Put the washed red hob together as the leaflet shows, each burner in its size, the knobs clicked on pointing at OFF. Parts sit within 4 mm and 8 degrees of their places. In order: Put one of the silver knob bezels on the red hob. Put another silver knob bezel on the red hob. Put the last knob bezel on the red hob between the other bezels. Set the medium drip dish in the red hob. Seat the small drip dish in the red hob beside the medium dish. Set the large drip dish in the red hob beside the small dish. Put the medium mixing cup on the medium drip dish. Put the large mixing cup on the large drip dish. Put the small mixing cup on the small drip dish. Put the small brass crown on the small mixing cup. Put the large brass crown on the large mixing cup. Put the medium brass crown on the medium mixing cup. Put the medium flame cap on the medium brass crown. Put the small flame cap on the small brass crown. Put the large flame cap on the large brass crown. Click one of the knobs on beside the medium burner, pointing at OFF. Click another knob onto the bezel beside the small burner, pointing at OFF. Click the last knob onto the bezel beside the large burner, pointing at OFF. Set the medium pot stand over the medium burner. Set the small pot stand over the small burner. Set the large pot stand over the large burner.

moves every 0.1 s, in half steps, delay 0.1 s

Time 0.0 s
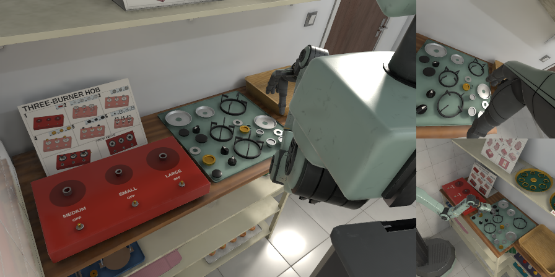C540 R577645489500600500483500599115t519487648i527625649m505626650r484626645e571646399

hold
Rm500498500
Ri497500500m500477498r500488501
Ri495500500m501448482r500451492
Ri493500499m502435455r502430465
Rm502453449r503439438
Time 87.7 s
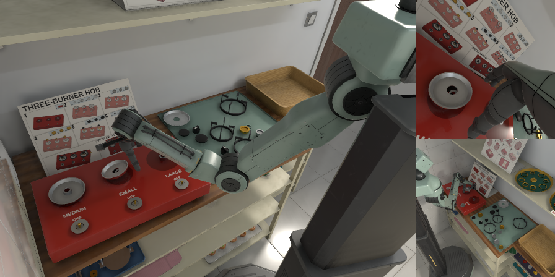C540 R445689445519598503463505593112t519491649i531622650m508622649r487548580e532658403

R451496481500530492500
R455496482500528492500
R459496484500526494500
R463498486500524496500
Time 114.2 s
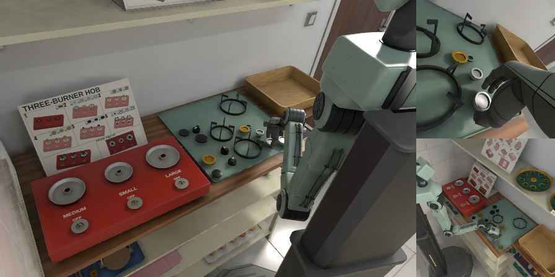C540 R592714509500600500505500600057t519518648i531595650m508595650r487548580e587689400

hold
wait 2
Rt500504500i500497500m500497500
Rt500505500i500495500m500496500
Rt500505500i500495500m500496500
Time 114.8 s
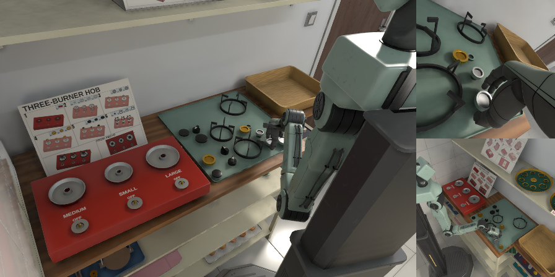C540 R592715509500600500505500600056t519519649i531594650m508594650r487548580e587689399

Rt500504500i500495500m500496500
Rt500504500i500495500m500496500
Ri500495500m500496500
Rt500503500i500495500m500496500
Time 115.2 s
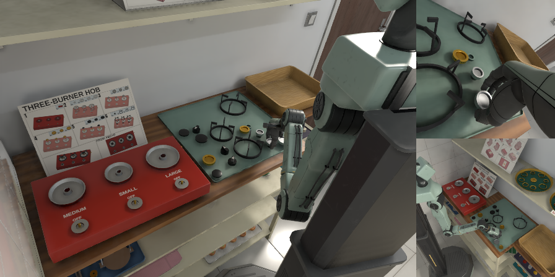C540 R592715509500600500505500600045t520524649i531587650m508589649r487548580e587689399

Rt500499500i500499500m500496500
Rm500496500
Ri500501500m500496500
Rt501508499i500496499m500499499r500500499
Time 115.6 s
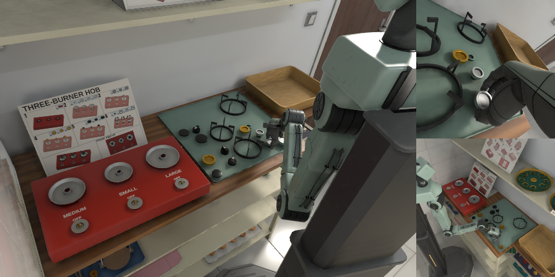C540 R592715509500600500505500600042t519523649i531585650m508584650r487548580e587689399

Rt501516497i499492498m500496498r500500496
Rt501522496i499490498m500493498
Rt501519496m500492498r500500496
R500490498i499490498m500491498r500500497
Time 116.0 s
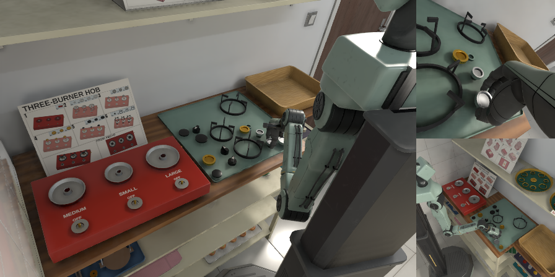C540 R592715509500600500505500600038t519527648i531584650m508584649r487548576e587689399

R500470500m500491497r500500497
R494446498r500500497
R486428493500498500500r500501497
R467426484500496500500
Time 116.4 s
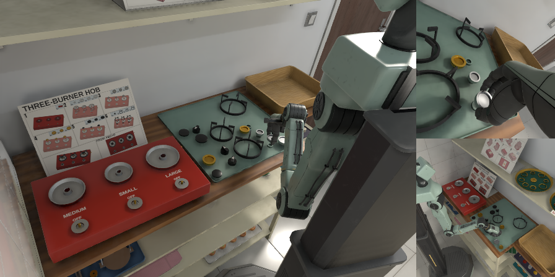C540 R591707509500600500505500600038t519527648i531583650m508584649r487549572e587689402

R442432471498494500500t502519496r500501497
R424448462498492500500
R410472457500490500500r500501497
R403490453498488500500
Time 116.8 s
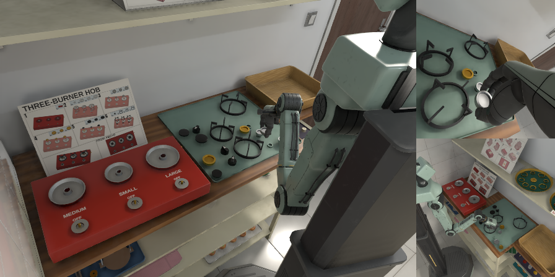C540 R578693502500600501500499600038t519527649i531583650m508584649r487550569e586689404

R403496451498488500500
R403498451498488502500r500501499
R403496453500488502500
R405496453500488502500
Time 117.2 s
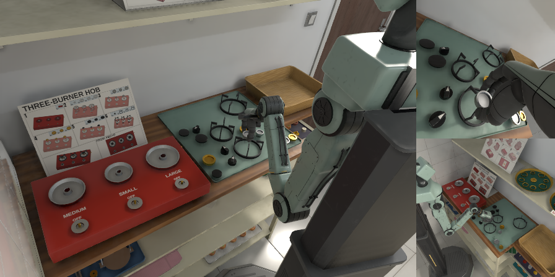C540 R556692491501600500492500600038t520527649i531583650m508584649r487551567e584689399

R403496451498490502500
R403496451498490502500
R403496453498488502500
R403496453498488500500
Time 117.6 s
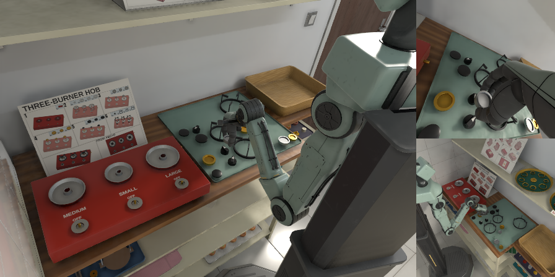C540 R535691480501600501484500599038t520527649i531583650m508584649r487551567e583689397

R403496453498488500500
R403496453498488502500
R403496453500488502500
R403494453500488502500
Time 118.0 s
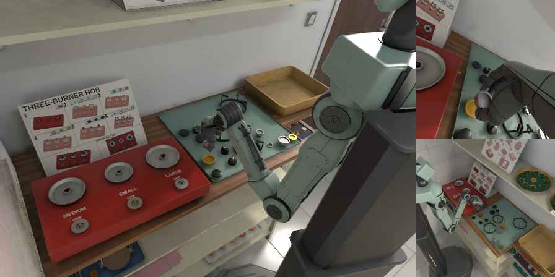C540 R513690470501600500475500597038t520527649i531583650m508584649r487551567e577689400

R405494453498490502500
R405496453498490502500
R403496453498488502500
R405494453500488502500
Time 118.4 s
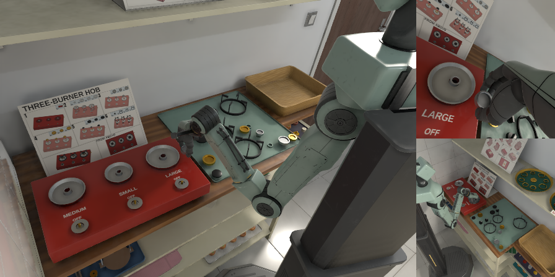C540 R492689459501600500467500594038t520527649i531583650m508584649r487551567e567687402

R405494453500488502500
R403496453498488500500
R403498455498490500500
R405498455500490502500
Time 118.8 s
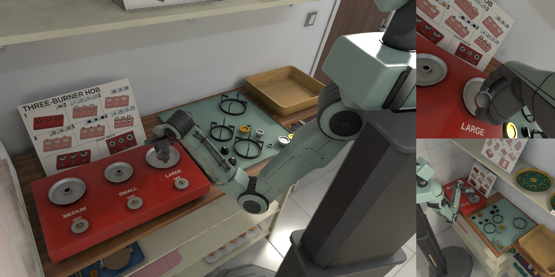C540 R470689448501600500459500591038t520527649i531583650m508584649r487551567e554684403

R405498453500488502500
R405498453498488502500
R405498453498488502500
R405498455500490502500
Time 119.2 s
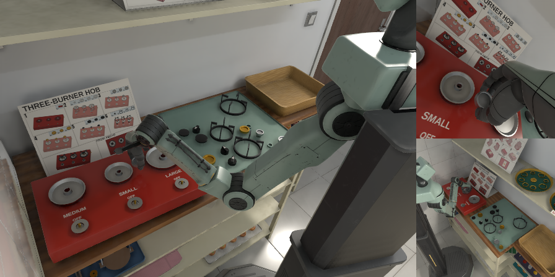C540 R449688438501600500452501588038t520527649i531583650m508584649r487551567e540678401

R403498455500490502500
R403498453500488502500
R405498453500488502500
R405498455498488504500
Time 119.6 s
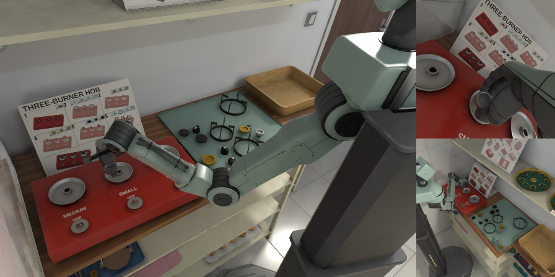C540 R427688427502600500444501583038t520527649i531583650m508584649r487551567e526670398

R405496455498488504500
R410496457500490502500
R416498461500492502500
R428498468500492502500
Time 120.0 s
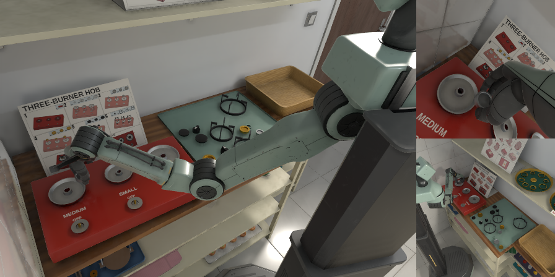C540 R407688416501600500438501578038t520527649i531583650m508584649r487551567e512658394

R445498477500494502500
R467498486500496504500
R488498497
hold
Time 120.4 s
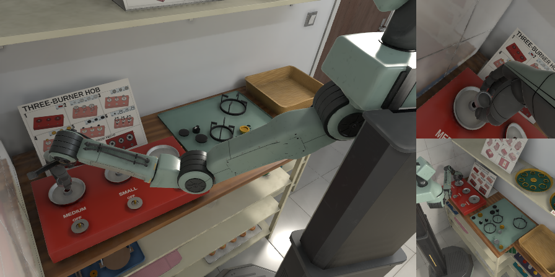C540 R396688411501600500435500576038t520527649i531583650m508584649r487551567e504648392

hold
hold
hold
R498522500
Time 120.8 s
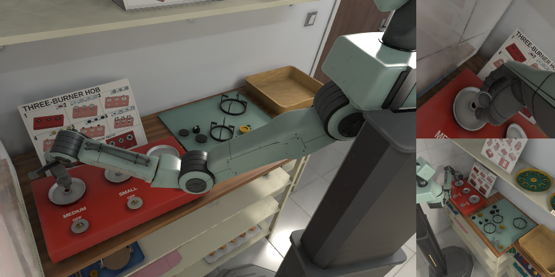C540 R396688412500600500435500576038t520527649i531583650m508584649r487551567e504648392

R498542500
R500542500
R500530500
R500522500
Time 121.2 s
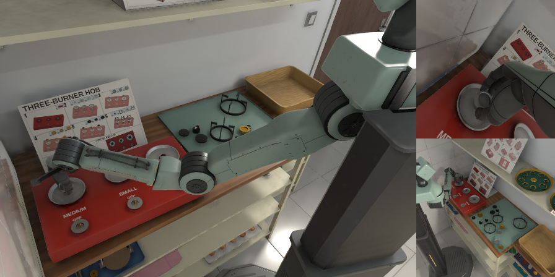C540 R396695412500600500435500576038t520527649i531583650m508584649r487551567e505649392

R502514500
R502506500
R500502500
hold
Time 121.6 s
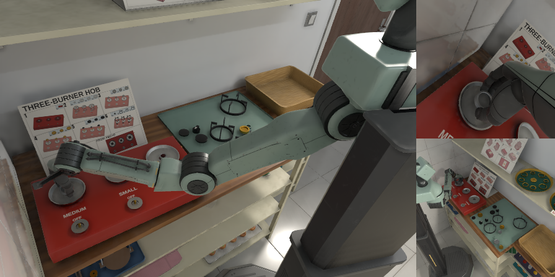C540 R396698412500600500435500576038t520527649i531583650m508584649r487551567e505649392

hold
Rt501509498i499495499m500496499
R500500500t501500500i500499500m500499500
Rt500499500i500501500m500501500
hold
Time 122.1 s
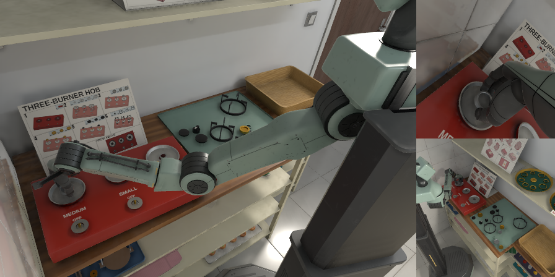C540 R396698412500600500435500576040t520525649i531584650m508584650r487551567e505649392

Rt500500499i500501500m500501500
Rt500499500i500501500m500501500
Rt500496500i500506500m500505500r500500501
R502496502t500492500i500510500m500509500r500498506
R504480504t500490500i500511500m500511500
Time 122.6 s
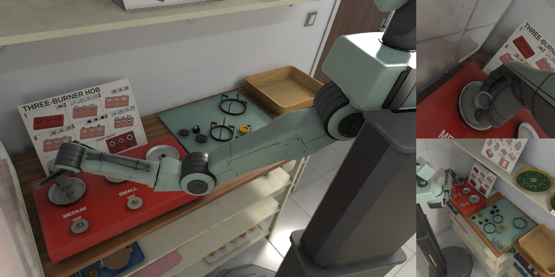C540 R396698412500600500435500576044t519523648i531587650m508587650r487551567e505649392

R512466505500502500500i500508500m500508500r500499506
R537468516500504500500r500499507
R564480531500508498500m500502500r500499506
R582492542500510498500
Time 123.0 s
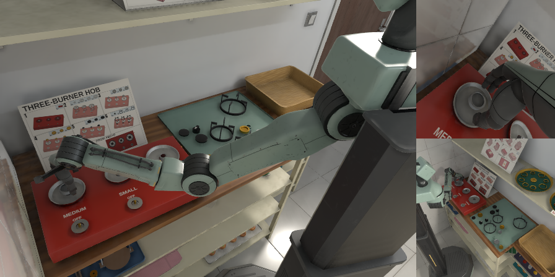C540 R400692413499600500436499577065t519514648i531598650m508598650r487549575e507652393

R593500547500510500500r500500502
R597506547500510498500
R595504545500510498500
R595504547500512498500
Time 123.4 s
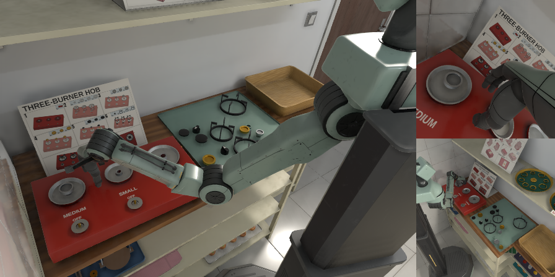C540 R419692423499600500442499581066t519513648i531598650m508599650r487549579e521666396

R597506547500512498500
R597506547500512498500
R597504547500510498500
R595504547500510496500
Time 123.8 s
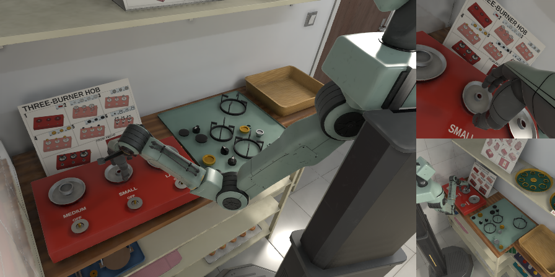C540 R441692433499600500449499586066t519513648i531598650m508599650r487549580e536676399

R595504547500512496500
R595504547500512498500
R595504547500512498500
R597504547502510498500
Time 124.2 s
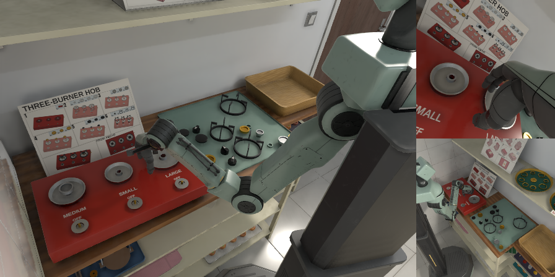C540 R461693443499600500456500590066t519513648i531598650m508599650r487549580e550682401

R597504547502510498500
R595506545500512498500
R595506545500512498500
R595506547500510498500
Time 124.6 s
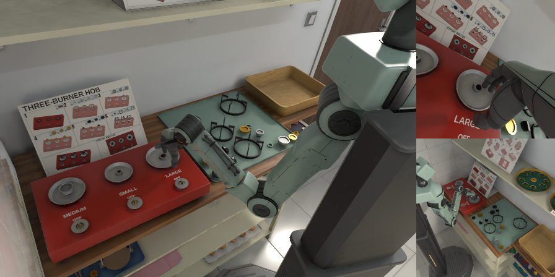C540 R483694453499600500464500593066t519513648i531598650m508599650r487549580e563687401

R595506547500512498500
R595508545502512498500
R595508545502510498500
R595506545500510498500
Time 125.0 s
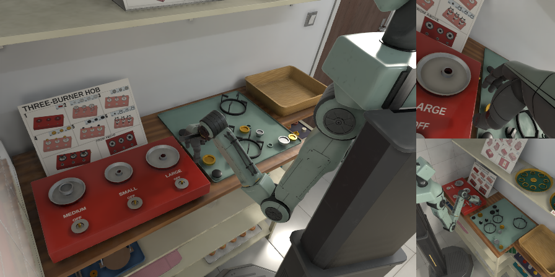C540 R504695464500600500472500596066t519513648i531598650m508599650r487549580e576689399

R593506545500512500500
R593506547502512500500
R595508545502512498500
R593506545502510498500
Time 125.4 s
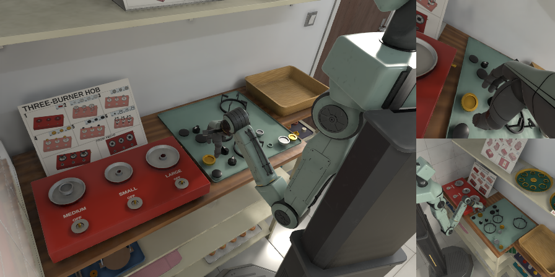C540 R525697474499600500480500598066t519513648i531598650m508599650r487549580e584689395

R593506545502510498500
R595506545502512498500
R595508545500512498500
R595506547500512498500
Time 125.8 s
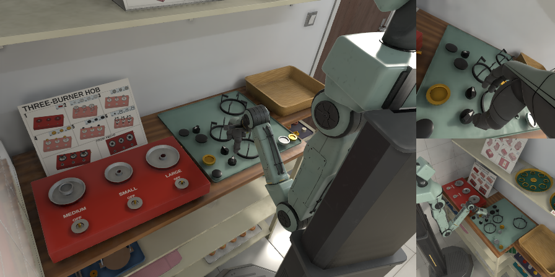C540 R546698484499600500488500599066t519513648i531598650m508599650r487549580e587689391

R593506547502512498500
R593508545502510498500
R593508545502510498500
R595508547500512498500
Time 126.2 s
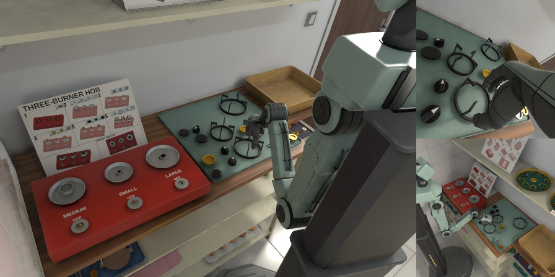C540 R567700494499600500496500600066t519513648i531598650m508599650r487549580e586689393

R593512547500512498500
R593514545502510498500
R593512545502510498500
R586510541500510498500
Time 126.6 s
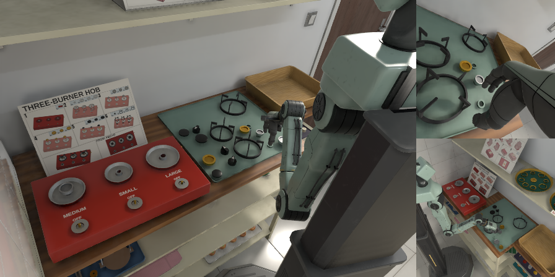C540 R588702504500600500504500600066t519513648i531598650m508599650r487549580e587689400

R576510538500510498500
R560508531502508498500
R543506524502506500500
R523502513
